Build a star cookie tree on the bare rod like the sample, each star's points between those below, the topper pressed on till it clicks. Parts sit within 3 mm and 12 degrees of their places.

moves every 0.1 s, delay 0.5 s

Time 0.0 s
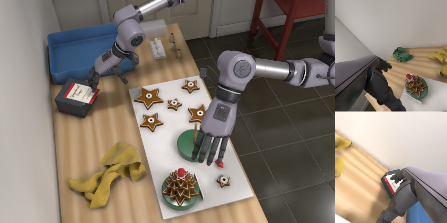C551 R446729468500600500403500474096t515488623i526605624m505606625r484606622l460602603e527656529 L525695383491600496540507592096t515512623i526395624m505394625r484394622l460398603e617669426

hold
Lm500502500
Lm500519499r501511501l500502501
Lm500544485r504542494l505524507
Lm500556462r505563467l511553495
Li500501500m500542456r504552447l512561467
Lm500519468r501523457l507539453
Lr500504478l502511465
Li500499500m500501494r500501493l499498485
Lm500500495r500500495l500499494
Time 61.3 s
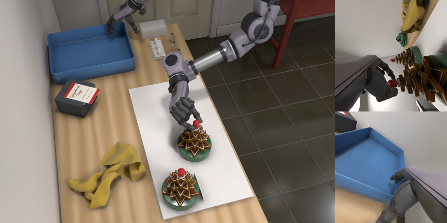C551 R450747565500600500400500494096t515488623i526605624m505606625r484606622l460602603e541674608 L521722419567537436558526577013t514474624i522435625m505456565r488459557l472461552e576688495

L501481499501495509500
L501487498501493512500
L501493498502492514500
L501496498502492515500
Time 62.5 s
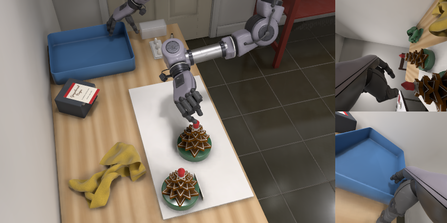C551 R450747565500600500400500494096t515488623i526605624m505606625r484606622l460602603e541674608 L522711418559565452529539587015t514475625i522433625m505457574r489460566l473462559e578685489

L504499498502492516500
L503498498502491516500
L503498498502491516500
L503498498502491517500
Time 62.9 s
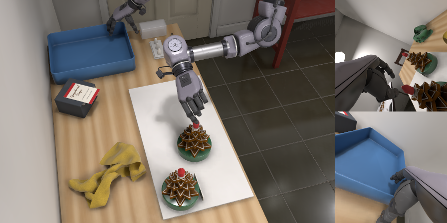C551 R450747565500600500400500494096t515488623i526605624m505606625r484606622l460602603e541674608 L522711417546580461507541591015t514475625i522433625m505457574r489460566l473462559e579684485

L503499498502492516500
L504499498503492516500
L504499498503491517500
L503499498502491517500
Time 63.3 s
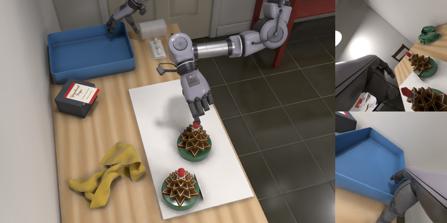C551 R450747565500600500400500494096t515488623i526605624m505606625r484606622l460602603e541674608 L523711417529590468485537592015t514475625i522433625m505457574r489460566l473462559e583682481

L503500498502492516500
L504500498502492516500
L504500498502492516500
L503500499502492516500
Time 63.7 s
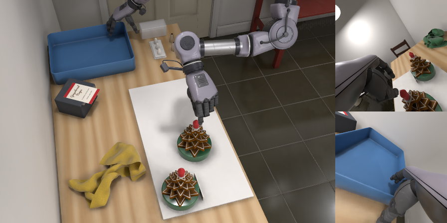C551 R450747565500600500400500494096t515488623i526605624m505606625r484606622l460602603e541674608 L524710416506596474463526589015t514475625i522433625m505457574r489460566l473462559e591677473

L503500499502493515500
L503501499502493514500
L503503499503493513500
L502507499502494511500
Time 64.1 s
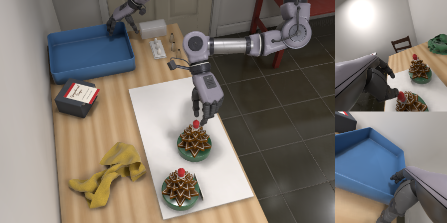C551 R450747565500600500400500494096t515488623i526605624m505606625r484606622l460602603e541674608 L524710415488596476449515585015t514475625i522433625m505457574r489460566l473462559e596673468

L502509499501496508500
L501510500501498504500
L501509500
L501508501
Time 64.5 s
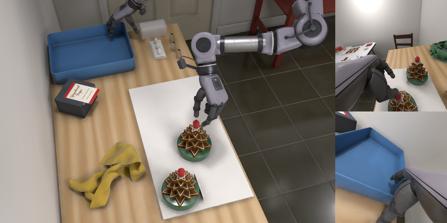C551 R450747565500600500400500494096t515488623i526605624m505606625r484606622l460602603e541674608 L525711415467592476437498578015t514475625i522433625m505457574r489460566l473462559e606663460

L502508502
L503509503
L503511503
L503510502
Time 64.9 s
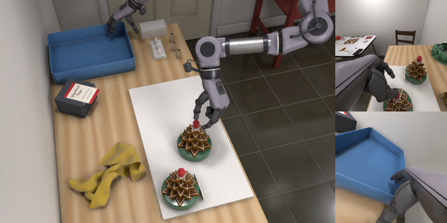C551 R449747565500600500400500495096t515488623i526605624m505606625r484606622l460602603e541674608 L525715414462589476435492575015t515475625i522433625m505457574r489460566l473462559e607663460

Lt496500500
Lt495500500
Lt494500500
L503507500t493500500
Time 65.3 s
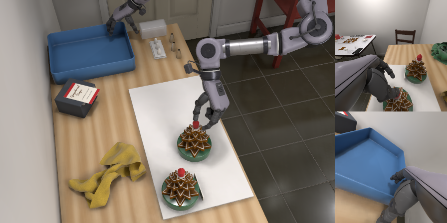C551 R449747565500600500400500494096t515488623i526605624m505606625r484606622l460602603e541674608 L525716415461589476435492575015t518474624i522433625m505457574r489460566l473462559e608664461

L501501499
L500494498t492500501
L500487500
L500481505t497504500i500497500
L502477515t503507500i501494500
L504475525t504510500i501491500
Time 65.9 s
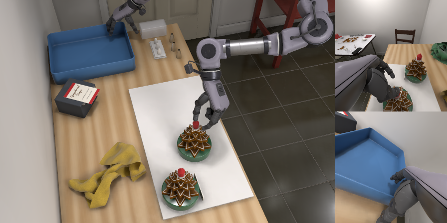C551 R449747565500600500400500495096t515488623i526605624m505606625r484606622l460602603e541674608 L525716415460589476435491576014t518474624i522433625m505457574r489460566l473462559e608664461

L505475530t504509500i501492500
L504476530
L503481524
L502488515i500499500
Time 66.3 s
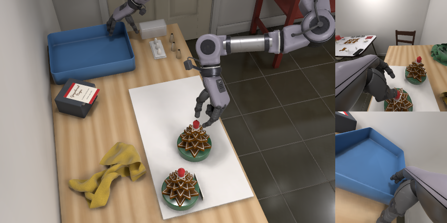C551 R450747565500600500400500494096t515488623i526605624m505606625r484606622l460602603e541674608 L525711416461589476435492575015t510475625i522432626m505457574r489460566l473462559e608659457

L500495508
hold
hold
L500499499
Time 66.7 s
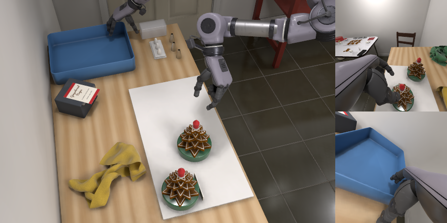C551 R450747565500600500400500494096t515488623i526605624m505606625r484606622l460602603e541674608 L527700428461589475435492575030t515485625i523423626m505457574r489460566l473462559e610647450

hold
hold
hold
hold
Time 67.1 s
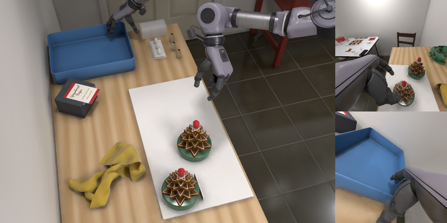C551 R450747565500600500400500494096t515488623i526605624m505606625r484606622l460602603e541674608 L528697432462589476435492575032t515486624i523422626m505457574r489460566l473462559e609643449

hold
hold
hold
hold
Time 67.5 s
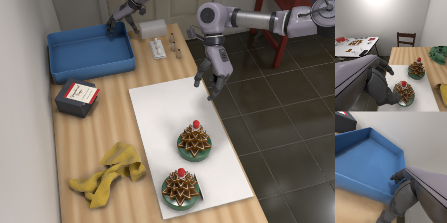C551 R450747565500600500400500494096t515488623i526605624m505606625r484606622l460602603e541674608 L528697432462589476435492575032t515486624i523422626m505457574r489460566l473462559e609642448

hold
hold
hold
hold
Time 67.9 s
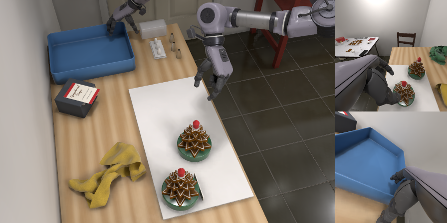C551 R450747565500600500400500495096t515488623i526605624m505606625r484606622l460602603e541674608 L528697432462589476435492575032t515486624i523422626m505457574r489460566l473462559e609642448

hold
hold
hold
hold
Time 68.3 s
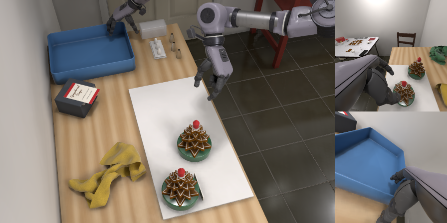C551 R450747565500600500400500495096t515488623i526605624m505606625r484606622l460602603e541674608 L528697432462589476435492575032t515486624i523422626m505457574r489460566l473462559e609642448

done
